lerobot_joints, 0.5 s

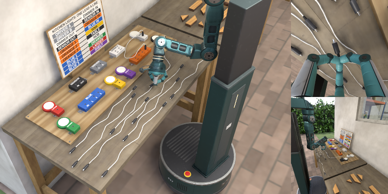R joints -43 -9 116 40 -98 106, 210 222 38, -1 0 -100, 59 -81 -1, 0, tips 0 -6 136, 7 4 138, -7 4 137. Torso joints 787. Base. Camera -770 1224 1346, 51 -48 -71, -68 -74 1
{"j1.pos": -43.4, "j2.pos": -9.4, "j3.pos": 115.7, "j4.pos": 40.5, "j5.pos": -97.9, "j6.pos": 106.4, "grip.pos": 0, "thumb_x.pos": 0.0, "thumb_y.pos": -5.9, "thumb_z.pos": 136.0, "index_x.pos": 6.7, "index_y.pos": 3.9, "index_z.pos": 137.8, "middle_x.pos": -7.1, "middle_y.pos": 4.1, "middle_z.pos": 137.3, "t1.pos": 787.2, "forward.pos": 0.0, "left.pos": 0.0, "turn_left.pos": 0.0}

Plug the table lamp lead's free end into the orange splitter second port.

{"j1.pos": -37.3, "j2.pos": -9.0, "j3.pos": 126.4, "j4.pos": 42.6, "j5.pos": -104.8, "j6.pos": 109.2, "grip.pos": 2, "thumb_x.pos": 0.0, "thumb_y.pos": 4.7, "thumb_z.pos": 127.3, "index_x.pos": -10.8, "index_y.pos": -6.4, "index_z.pos": 121.5, "middle_x.pos": 9.7, "middle_y.pos": -5.6, "middle_z.pos": 121.6, "t1.pos": 787.3, "forward.pos": 0.0, "left.pos": 0.0, "turn_left.pos": 0.0}
